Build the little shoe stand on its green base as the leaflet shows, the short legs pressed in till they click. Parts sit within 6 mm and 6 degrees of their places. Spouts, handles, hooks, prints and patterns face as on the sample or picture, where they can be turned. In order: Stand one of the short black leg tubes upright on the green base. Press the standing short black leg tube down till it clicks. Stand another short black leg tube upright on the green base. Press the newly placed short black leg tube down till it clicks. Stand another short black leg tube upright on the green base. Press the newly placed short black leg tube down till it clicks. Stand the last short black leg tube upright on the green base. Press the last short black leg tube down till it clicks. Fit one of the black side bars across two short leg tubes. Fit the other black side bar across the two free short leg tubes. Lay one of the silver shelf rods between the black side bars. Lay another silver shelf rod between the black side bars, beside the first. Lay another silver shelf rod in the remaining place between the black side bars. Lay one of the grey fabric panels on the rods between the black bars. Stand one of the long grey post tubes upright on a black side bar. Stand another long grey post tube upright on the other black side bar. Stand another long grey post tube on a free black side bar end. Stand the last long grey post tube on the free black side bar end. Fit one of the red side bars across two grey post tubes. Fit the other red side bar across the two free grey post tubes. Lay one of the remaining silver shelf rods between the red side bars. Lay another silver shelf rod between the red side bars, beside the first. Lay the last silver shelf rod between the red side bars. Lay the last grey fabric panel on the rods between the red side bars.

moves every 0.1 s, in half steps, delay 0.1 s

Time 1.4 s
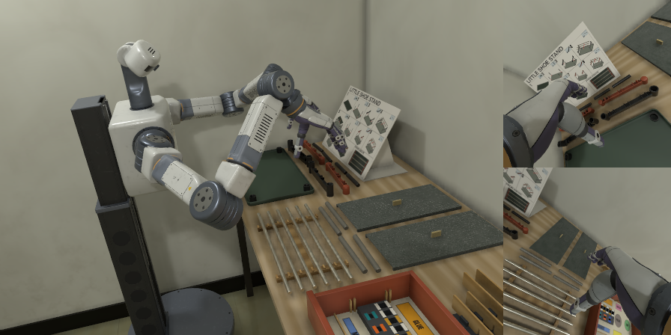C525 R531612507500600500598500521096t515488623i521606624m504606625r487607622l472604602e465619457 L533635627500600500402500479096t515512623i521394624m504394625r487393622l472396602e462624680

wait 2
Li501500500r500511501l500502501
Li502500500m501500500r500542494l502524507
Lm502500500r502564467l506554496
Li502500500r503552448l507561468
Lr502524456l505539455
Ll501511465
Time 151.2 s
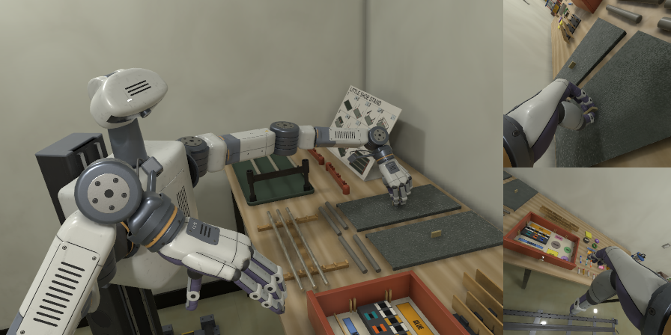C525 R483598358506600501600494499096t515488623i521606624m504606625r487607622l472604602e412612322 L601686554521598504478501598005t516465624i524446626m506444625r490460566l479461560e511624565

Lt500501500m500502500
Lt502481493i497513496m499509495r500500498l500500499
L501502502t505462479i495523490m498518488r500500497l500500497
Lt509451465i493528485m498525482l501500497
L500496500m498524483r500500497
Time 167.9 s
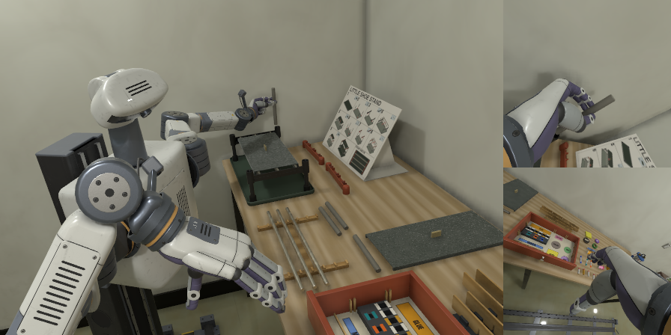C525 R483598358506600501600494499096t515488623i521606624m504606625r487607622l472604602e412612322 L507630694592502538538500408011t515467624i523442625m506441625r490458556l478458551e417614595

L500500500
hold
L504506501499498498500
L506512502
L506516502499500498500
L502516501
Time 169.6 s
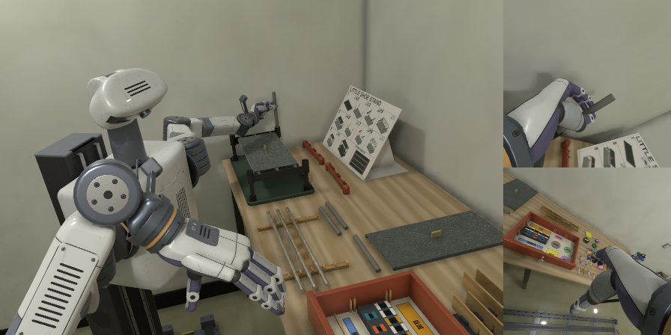C525 R482598357506600502600494499096t515488623i521606624m504606625r487607622l472604602e412611322 L507635694592500539539499408009t516465623i522441625m505441624r490458557l478458552e419621595

L503540503i497525488m500522487l501500499e501526496
L503540503
L504538501
L501534502t504458475m499521488
L501526504
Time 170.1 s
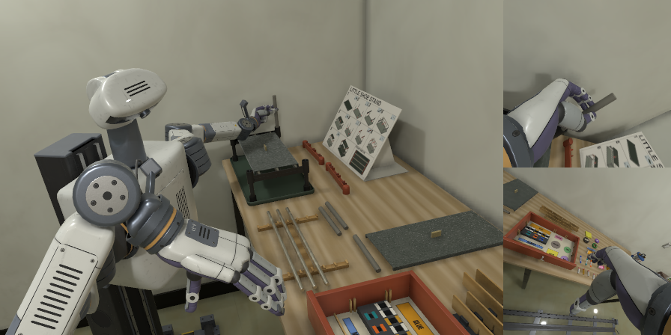C525 R482598357506600502600494499096t515488623i521606624m504606625r487607622l472604602e412611322 L507640693592499539539499408009t519465623i524441625m506441624r490457556l478458551e419625595

L502510507
L503496505
L501494504
hold
L501496498
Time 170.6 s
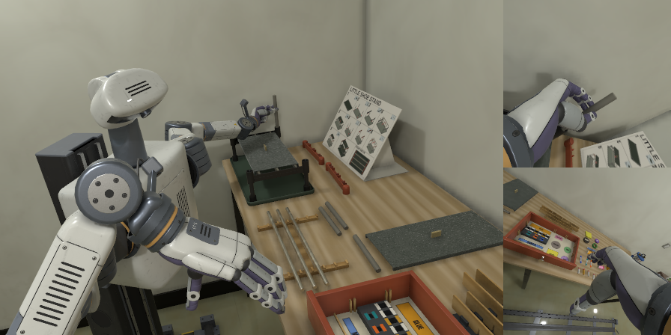C525 R483598358506600501600494499096t515488623i521606624m504606625r487607622l472604602e412612322 L507640694592501539539499408009t519465623i524441625m506441624r490457556l478458551e419622595

hold
hold
L500504500t505453469i495527486m499524486
L500510500t505452468i495528486
L500518500t505452467i495528485m499525485
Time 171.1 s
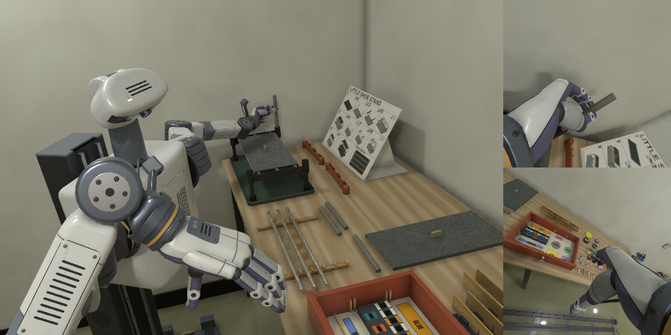C525 R483598358506600501600494499096t515488623i521606624m504606625r487607622l472604602e412611322 L507640694592501539539499408009t519465623i523441625m506441624r490457556l478458551e419623595

L500526500
L501534502
L501540502
L503540503
L503534505
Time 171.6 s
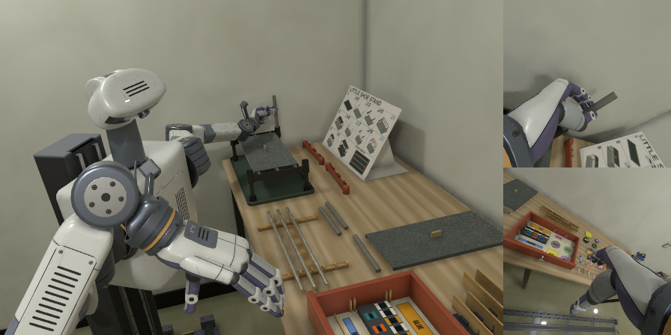C525 R482598356506600502600494499096t515488623i521606624m504606625r487607622l472604602e412611322 L507641693592499539539500408008t522464623i524441626m506441625r490457556l478458551e420626595

L503516505
L503500505
L503498505
L501498502
Le498506499
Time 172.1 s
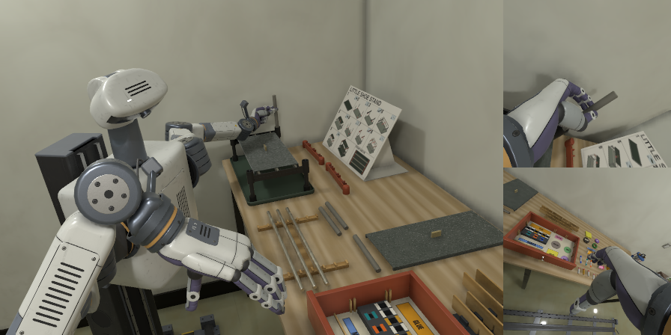C525 R483598358506600501600494499096t515488623i521606624m504606625r487607622l472604602e412612322 L507640694592501539539500408008t523464623i523441626m506441625r490457556l478458551e419623595

hold
hold
hold
Lt500473488i498515494m500514494
L501498498t501500500i500501500m500501500
Lt500502500i500498500m500498500
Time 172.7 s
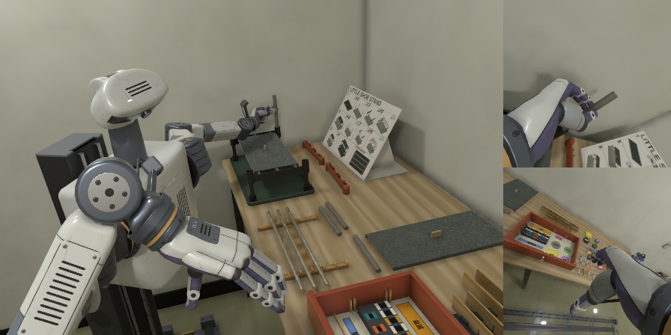C525 R483598358506600501600494499096t515488623i521606624m504606625r487607622l472604602e412612322 L507640694592501539539499408009t522465623i523440626m506441625r490457556l478458551e419624595

L500496500t500503500i500496500m499496500
Lt498509500i500490500m500490500r500501502l500501501
Lt495510500i500491499m500490499r500502506l501503503
Lt494507501i500494500m501495500r500501504l501502505
Li500499500r500503504
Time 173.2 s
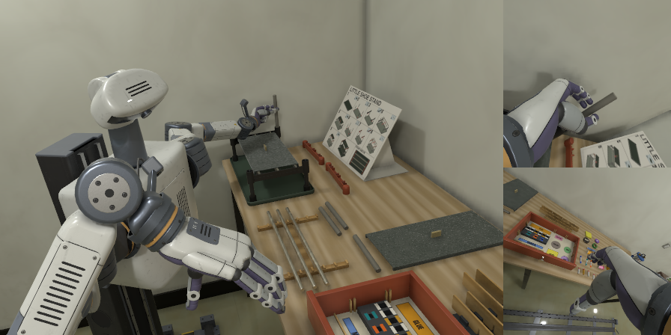C525 R483598358506600501600494499096t515488623i521606624m504606625r487607622l472604602e412612322 L507640694592501538538499408027t520474624i523432626m506431625r490458558l478460552e419623595

Lr500502504l500500502
L495498496t499494499i500503499m500501499r500501505l500500504
L483494493t500482496i500508498m500507498r500499501l500500502
L474490489501502502500t500492498i500504499m500504499r500499501l500500503
L469488483503504505500t501482494i499510497m499509497r500499498l501500499
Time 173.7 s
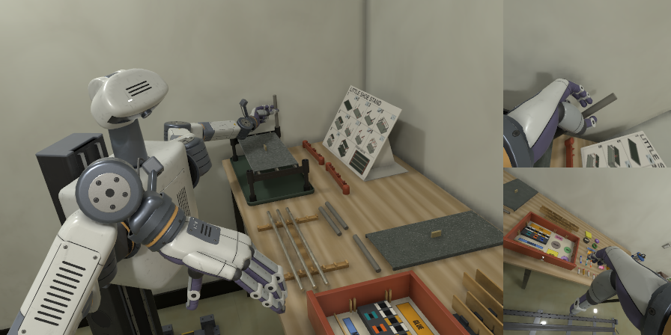C525 R483598358506600501600494499096t515488623i521606624m504606625r487607622l472604602e412612322 L505639693592501539539499408016t516466622i523435624m506434624r490460565l478461558e416622594

L486490469505510514500t499509502i501497501m500498501r500500502l501500501
L513498452506518524500
L546506430509526534500r500500502l500500502
L570512411513530537500i500498501m500498501l500500501e509430505
L582514398515532537500e521422506
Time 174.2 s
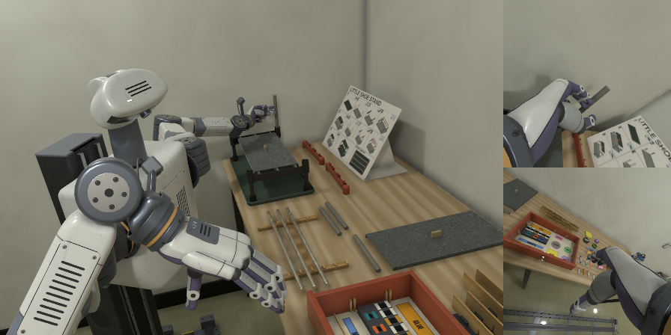C525 R483598358506600501600494499096t515488623i521606624m504606625r487607622l472604602e412612322 L506639684595514529528508404023t515472624i524434625m506434625r490460566l479461559e411614593

L586514393515534535500
L582512392516534531500e536430504
L581510387517536528500e541438503
L573508385520536524500
L564504387523536521500e532456498
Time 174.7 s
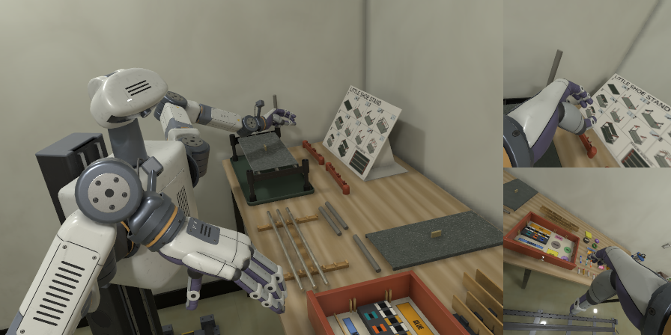C525 R483598358506600501600494499096t515488623i521606624m504606625r487607622l472604602e412611322 L527643657592539506496524403025t515473624i524433626m506433625r490459566l479461560e418596594

L547500403523532515500e521468498
L530498427524528511500
L515496454519522505500
hold
hold
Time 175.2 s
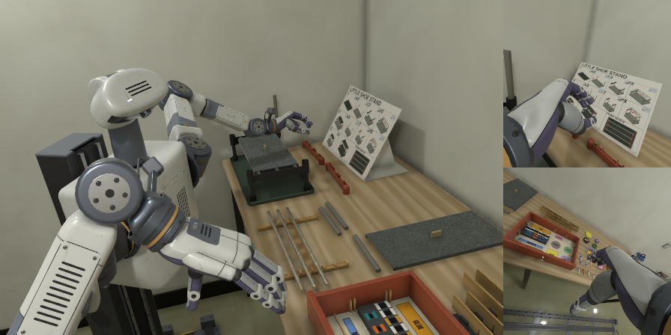C525 R483598358506600501600494499096t515488623i521606624m504606625r487607622l472604602e412612322 L537643635585551491467541415025t515473624i524433626m506433625r490459566l479461560e422590594

L500500500
hold
B500499501
B503494510
B509485527
B515474545
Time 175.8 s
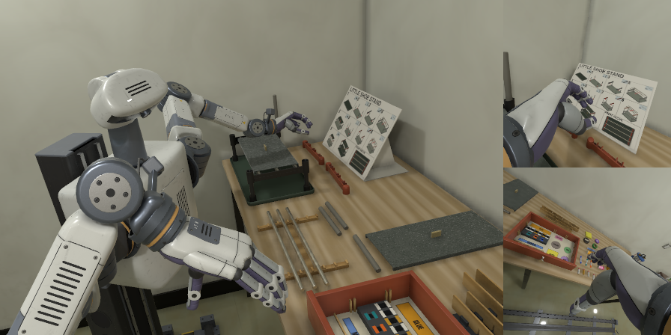C525 R484598358506600501600494500096t515488623i521606624m504606625r487607622l472604602e413612321 L536644635586551492467541415025t515473624i524433626m506433625r490459566l479461560e421590593

B518465558
B518462563
B516464559
B511470547
B506480530
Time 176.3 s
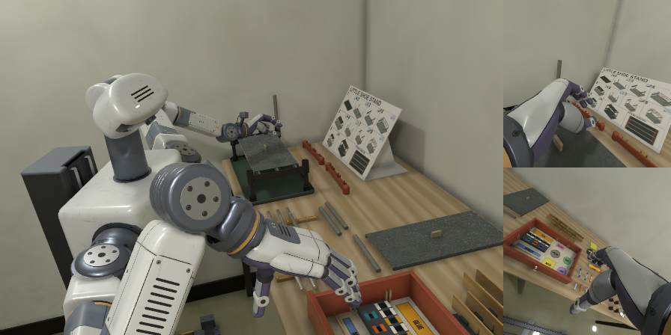C525 R507598355506600503598494519096t515488623i521606624m504606625r487607622l472604602e445612307 L504643637586551509485541410025t515473624i524433626m506433625r490459566l479461560e400590575

B502493512
hold
hold
hold
hold
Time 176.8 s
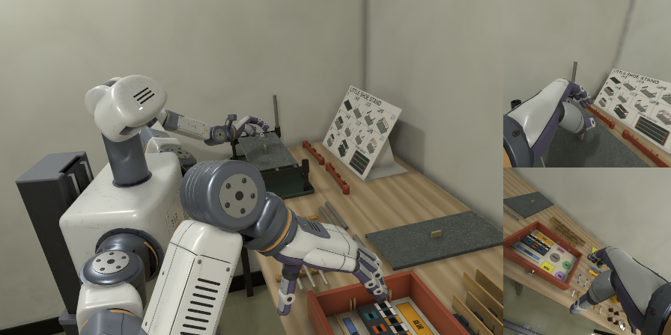C525 R513598356506600503597494525096t515488623i521606624m504606625r487607622l472604602e454612303 L495644638585551513490541409025t515473624i524433626m506433625r490459566l479461560e394590569

hold
hold
hold
L510498486500508506500
L524494467499518512500
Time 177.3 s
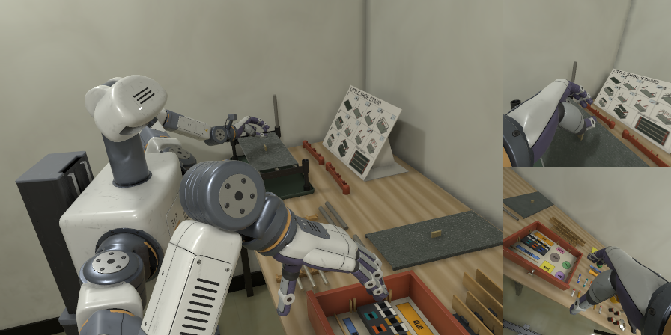C525 R513598356506600503597494525096t515488623i521606624m504606625r487607622l472604602e454612303 L495644637585551513489541409025t515473624i524433626m506433625r490459566l479461560e394590569

L542496445499530518500
L552502431500538521500
L563510416503542526500
L568514405505544526500
L572518395507544527500e512554518
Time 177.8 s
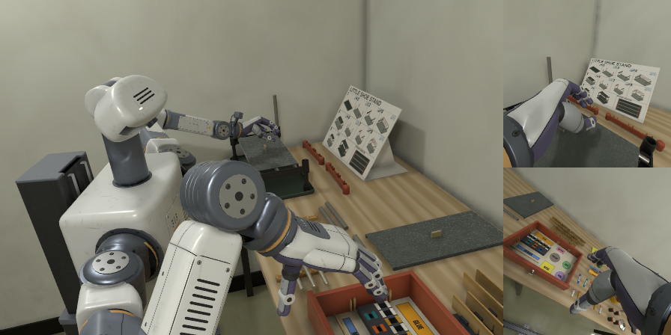C525 R513598356506600503597494525096t515488623i521606624m504606625r487607622l472604602e454612303 L505644623577564493462537416025t515473624i524433626m506433625r490459566l479461560e393593569

L575520394510542525500e533530524
L571526393511540528500
L571528391513538527500
L568532390516534525500
L568536390516532525500
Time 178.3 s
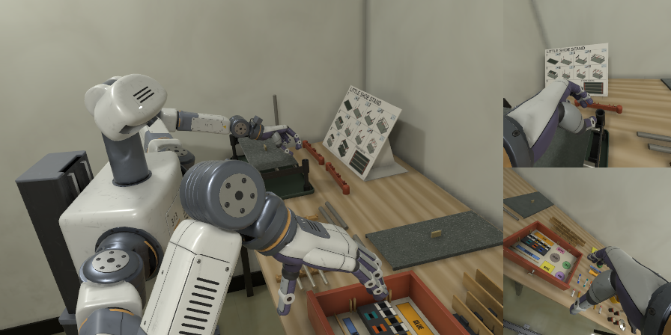C525 R513598356506600503597494525096t515488623i521606624m504606625r487607622l472604602e453611303 L522650597554581476427530438025t515473624i524433626m506433625r490459566l479461560e401598574

L565540391518530526500
L566542389518528524500
L561546390522526525500
L559550392524524527500
L556556393525520530500
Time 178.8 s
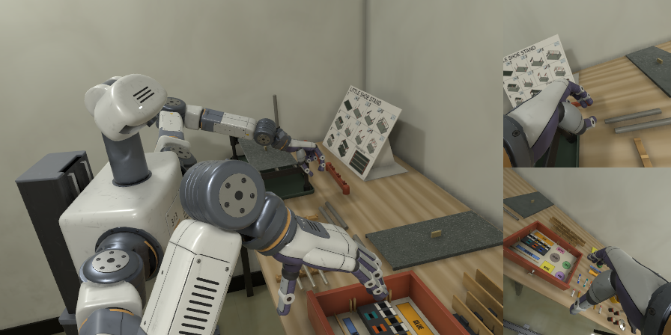C525 R513598356506600503597494525096t515488623i521606624m504606625r487607622l472604602e453611303 L537661570529593479409520463025t515473624i524433626m506433625r490459566l479461560e422600581

L553560398526516528500
L545560411524512525500
L537558427521508522500
L524554451514504516500
L515546469510502509500
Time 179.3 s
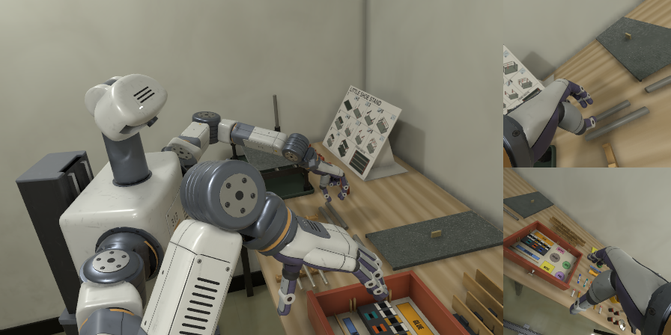C525 R513598356506600503597494525096t515488623i521606624m504606625r487607622l472604602e453611303 L549675547504600496403503478025t515473624i524433626m506433625r490459566l479461560e449615581

L506530487
hold
hold
L500498500
hold
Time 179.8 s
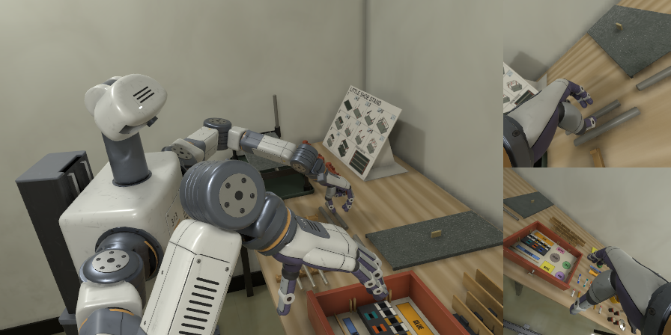C525 R513598356506600503597494525096t515488623i521606624m504606625r487607622l472604602e453611303 L551682543500600500402500478025t515473624i524433626m506433625r490459566l479461560e455620580

hold
hold
hold
L502498501
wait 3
L499518498499500502500
L499532498
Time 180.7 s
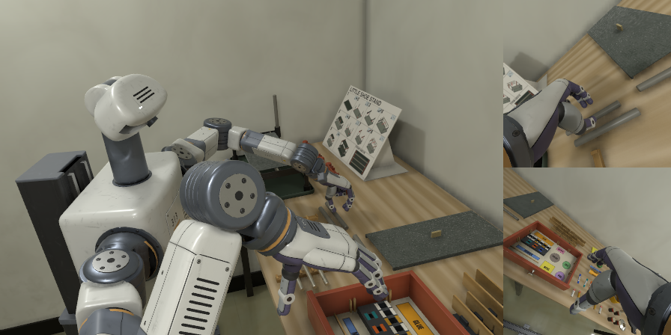C525 R513598356506600503597494525096t515488623i521606624m504606625r487607622l472604602e453611303 L551682543500600500402500478025t515473624i524433626m506433625r490459566l479461560e455620579

L499538498
L502530501
L502522501
L504516501
L504512501
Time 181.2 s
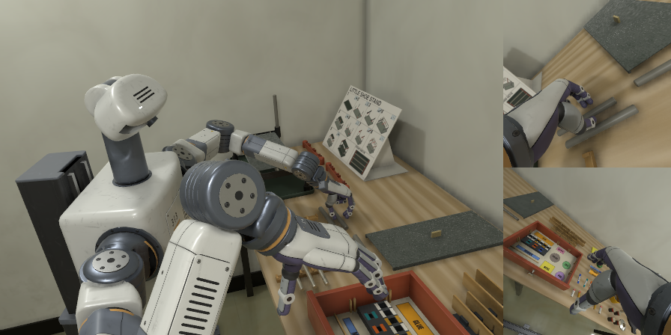C525 R513598356506600503597494525096t515488623i521606624m504606625r487607622l472604602e453611303 L551689543500600500402500479025t515473624i524433626m506433625r490459566l479461560e457622579

L504510501
L502506501
hold
Li500499500
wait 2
Lt500496500i500504500m500505500
hold
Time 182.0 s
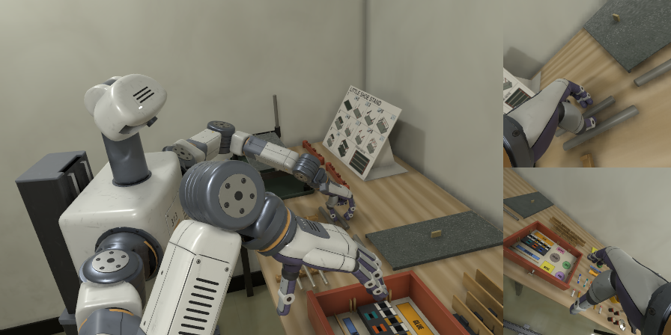C525 R513598356506600503597494525096t515488623i521606624m504606625r487607622l472604602e453611303 L552690543500600500402500479025t515473624i523434625m506433625r490459566l479461560e457623579

Li500505500m500505500
Lt500497500i500505500m500505500
Lt500497500i500505500m500505500
Li500506500m500505500
Lt500502501i500506500m500500499
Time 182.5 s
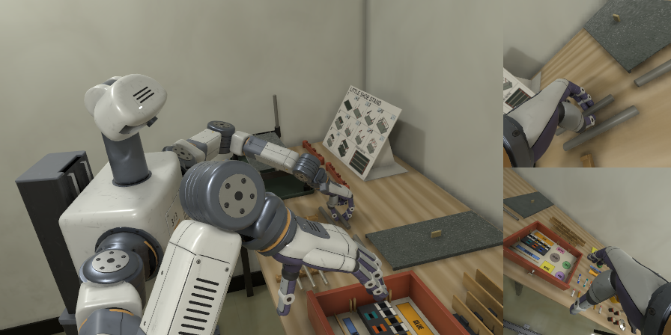C525 R513598356506600503597494525096t515488623i521606624m504606625r487607622l472604602e453611303 L552690543500600500402500479014t515469624i524439626m506441626r490459566l479461560e457623579

Lt500502500i500507499m500499499
Lt501493498i499503498m500503498r500500499l500500499
Lt501484496i499504498m500507498r500500497l500500497
Lt502479493i498506497m500509497l501500497
Lt502482494r500500497
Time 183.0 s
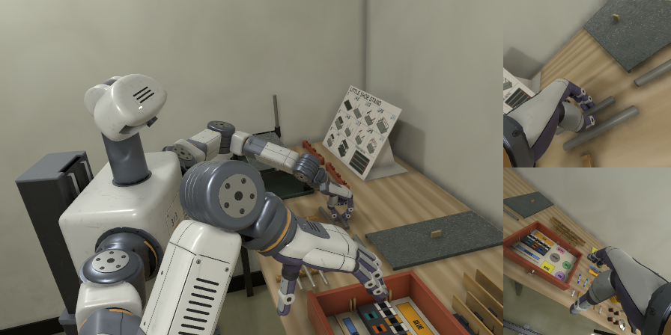C525 R513598356506600503597494525096t515488623i521606624m504606625r487607622l472604602e453611303 L552690543500600500402500479011t515468624i524442625m506442625r490459565l479461558e457623579

Li498508497m499509496r500500497l501499498
L501502502l501500498
L499494502r500500497l500500498
L499480502r500500497l500500498
L499460504495496496500
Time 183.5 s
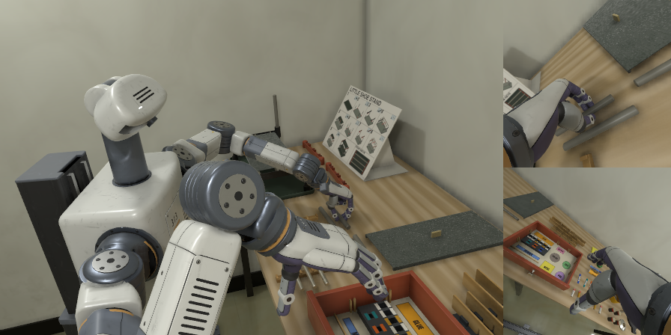C525 R513598356506600503597494525096t515488623i521606624m504606625r487607622l472604602e453611303 L552690543500600500402500479010t515468624i523442625m506442625r490460561l479461555e457622579

L498440508487490488500r500499497l500499498
L494420515479484480500
L488406528472480474500
L483400539467478470500r500499498l500499499
L478398550461476467500e406444511
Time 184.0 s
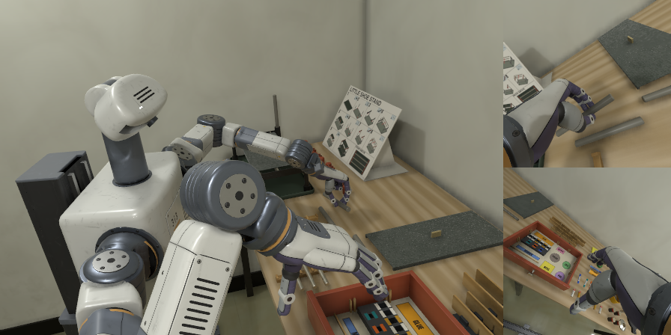C525 R513598356506600503597494525096t515488623i521606624m504606625r487607622l472604602e453611303 L551672547515598486406509467010t515468624i523442625m506442625r490459557l479460552e444612582

L476402556460476464500
L474408563458476464500t501483495r499499499l500499499
L471414567460476464500
L468418572458478464500
L465424573458480464500
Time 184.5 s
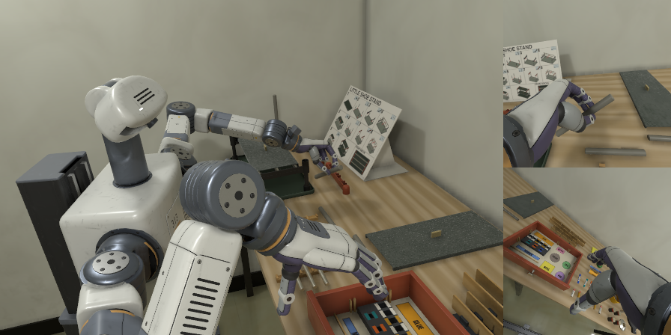C525 R513598356506600503597494525096t515488623i521606624m504606625r487607622l472604602e454612303 L546648561548579462421521443011t515468624i523442625m506442625r490457556l478458551e421601580

L464430577458480464500
L464436579458480464500
L463442583456482465500
L460450584453486466500
L460460586453488466500
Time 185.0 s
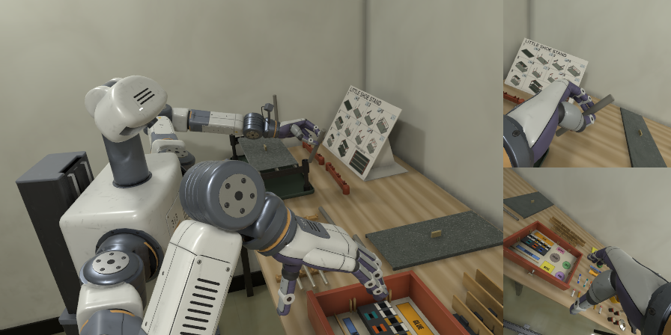C525 R513598356506600503597494525096t515488623i521606624m504606625r487607622l472604602e454612303 L538632577573547450436520425011t515468624i523442625m506442625r490457556l478458551e407601577

L460476578456490471500
L464496569459492476500
L471516552465494482500
L482532535471496486500
L491532516482498491500
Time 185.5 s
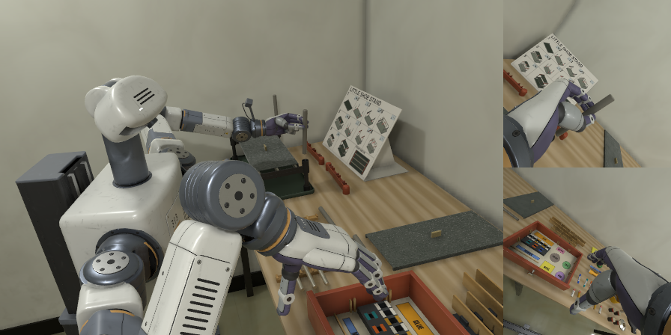C525 R513598356506600503597494525096t515488623i521606624m504606625r487607622l472604602e454612303 L529626595584509447446505416011t515468624i523442625m506442625r490457556l478458551e403598575

L498520506
Li499507498m499510496
L501500498499500502500
hold
hold
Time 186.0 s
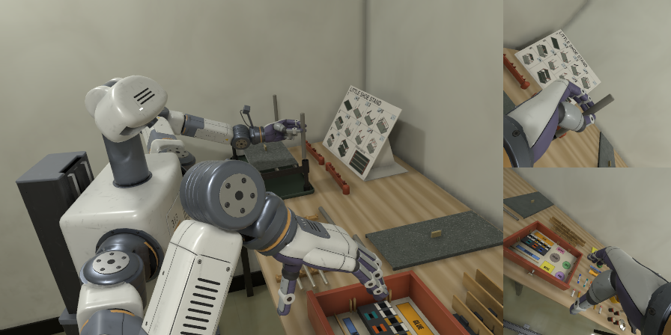C525 R513598356506600503597494525096t515488623i521606624m504606625r487607622l472604602e454612303 L528630597585501447447500415011t515468624i523442626m506443625r490457556l478458551e405600576

L500506500504500499500
L502512501507500498500
L502516501
L502514501502500499500
L500512500
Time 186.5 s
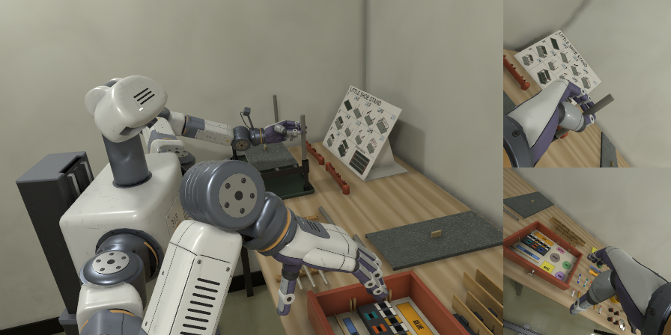C525 R513598356506600503597494525096t515488623i521606624m504606625r487607622l472604602e454612303 L528632597585502447447502415011t515468624i523442626m505443625r490457556l478458551e405601576

L500510500
hold
hold
hold
L501510498t502472488i498513495m500515491r500500501l501501501
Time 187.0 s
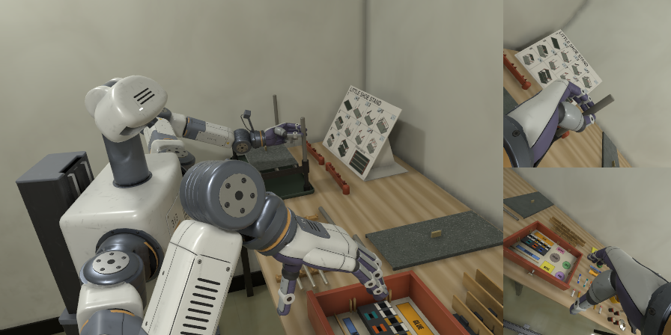C525 R513598356506600503597494525096t515488623i521606624m504606625r487607622l472604602e454612303 L528634597585502447447503415011t515468624i523442626m505443625r490457556l478458551e406602577

L501518498t505459478i497520491m499522487
L500528500t505456475i496522490m498523485
L499536502t504456475m496524485r500499500
L499542502r500499499
L501546502l500499499e507514504
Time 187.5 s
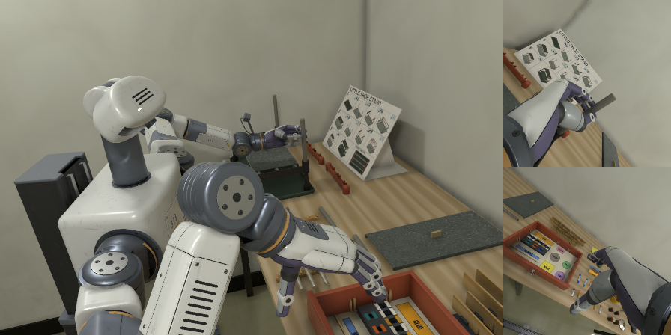C525 R513598355506600503597494525096t515488623i521606624m504606625r487607622l472604602e454612303 L528637597585501447447504415009t518466624i526442626m507443625r490457556l478459552e407603577

L501538502
L501526502
L501512502
L501500502
L501498502
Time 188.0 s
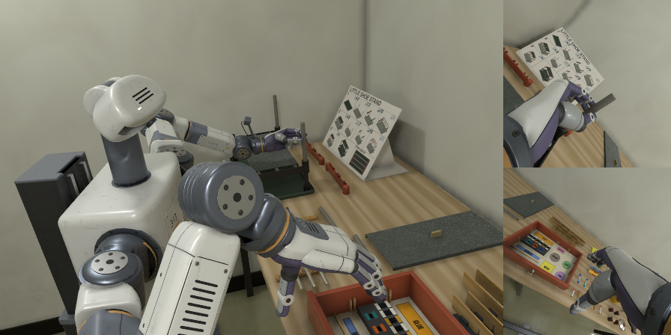C525 R513598356506600503597494525096t515488623i521606624m504606625r487607622l472604602e453611303 L528639597585502447447504415009t517466624i526442626m507443625r490457556l478458551e408604578

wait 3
L500500500t501476491i496512496m498513494
Lt501500500i500501500m500501500
L500498500t500502500i500498500m500498500
Lt500504499i501496499m501496499
L500496500t499508499i501489499m500490499r500501502l500501501
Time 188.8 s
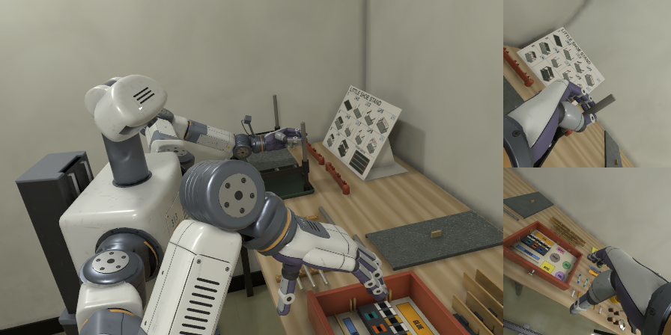C525 R513598356506600503597494525096t515488623i521606624m504606625r487607622l472604602e454611303 L528639597585503447447503415013t517469624i526441626m507441626r490457556l478458551e407604577

Lt499509500i499488500m500489500r500503504l501503503
Lt499505501i498493500m499493501r500501505l501502506
Lt499501501r500501503l501502505
Lr500499504l500500502
L495498503t500494499i499503500m500502499r500501505l500500504
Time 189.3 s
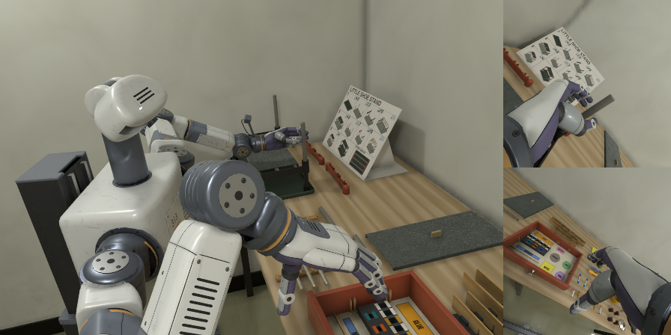C525 R513598356506600503597494525096t515488623i521606624m504606625r487607622l472604602e454611303 L528638597585503447447503415032t516477624i524430625m506430626r490459561l479460556e407603577

L487494509t501483496i499508498m500507497r500501503l501500501
L475490516t500493499i499503500m500503499r500501503l501500502
L465486523502500501500t501485496i499507498m500508498r500500499l501500499
L453480520507502504500t499508502i500497501m500498502r500500501l500500502
L442474515518504509500l500500501
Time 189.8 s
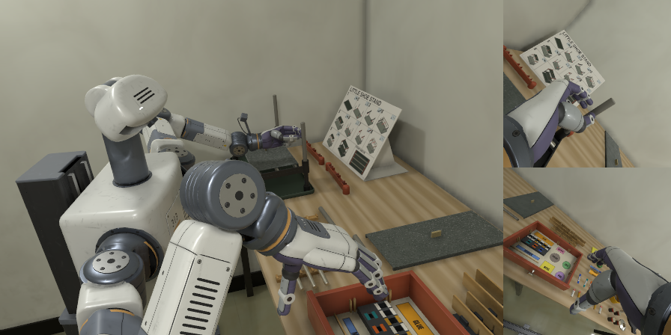C525 R513598356506600503597494525096t515488623i521606624m504606625r487607622l472604602e454611303 L524637600585503447447503415014t516465622i523436625m506436624r490460565l479461558e405601576

L449480488529506516500
L472494451538510521500m500498500
L501512415543514526500m500499500e472476480
L523526394546514529500e484494489
L539536388545514531500e496510501
